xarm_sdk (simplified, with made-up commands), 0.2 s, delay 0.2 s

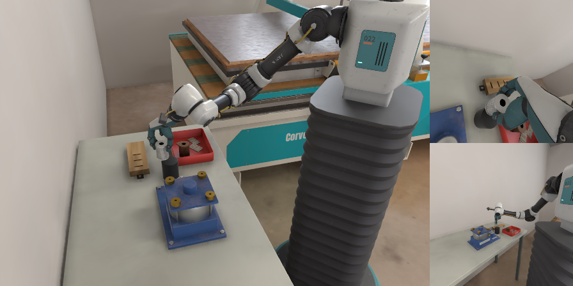R 377 -556 132, 0 0 -100, 3 -100 0, 33, tips 15 23 124, 24 71 126, 6 70 125, -10 42 56, -22 42 51. Base. Camera 1114 103 754, -72 -44 -53, -52 86 -1
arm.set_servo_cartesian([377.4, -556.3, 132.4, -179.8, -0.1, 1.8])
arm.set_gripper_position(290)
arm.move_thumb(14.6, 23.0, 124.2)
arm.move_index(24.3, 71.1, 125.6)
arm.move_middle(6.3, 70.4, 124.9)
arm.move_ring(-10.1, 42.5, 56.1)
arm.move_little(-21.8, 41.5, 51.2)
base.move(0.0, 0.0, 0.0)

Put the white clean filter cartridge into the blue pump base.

arm.set_servo_cartesian([413.3, -462.9, 131.4, -179.9, -0.1, 3.6])
arm.set_gripper_position(158)
arm.move_thumb(17.3, 52.9, 115.0)
arm.move_index(21.9, 54.2, 121.3)
arm.move_middle(5.4, 56.2, 120.0)
arm.move_ring(-10.2, 42.8, 55.6)
arm.move_little(-21.1, 40.6, 52.0)
